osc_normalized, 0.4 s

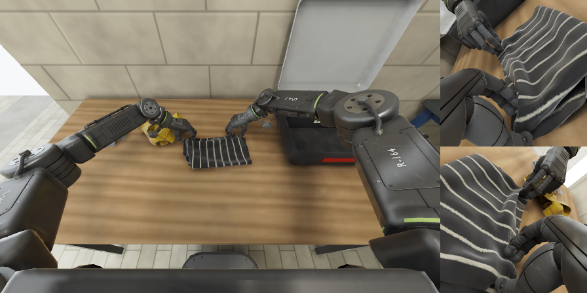R 599 -66 26, 0 7 -100, 3 100 7, 28, tips 12 19 104, 20 60 105, 6 60 105, -8 34 56, -18 33 50. L 574 142 25, 1 -7 -100, -22 97 -7, 28, tips 12 -19 104, 20 -60 105, 6 -60 105, -8 -34 55, -18 -33 50. Base. Head 0 52. Camera 130 1 549, 61 0 -79, 0 -100 0

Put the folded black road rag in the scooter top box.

[-0.025, -0.110, 0.254, -0.001, 0.000, -0.114, 0.17, 0.000, -0.008, 0.000, 0.000, 0.013, 0.000, 0.000, 0.013, 0.000, 0.000, 0.000, 0.000, 0.000, 0.000, 0.000, 0.012, 0.081, 0.257, -0.001, 0.000, 0.057, 0.17, -0.001, 0.011, 0.000, 0.000, -0.013, 0.000, 0.000, -0.013, 0.000, 0.000, 0.000, 0.000, 0.000, 0.000, 0.000, 0.000, 0.000, 0.000, 0.000, 0.000]
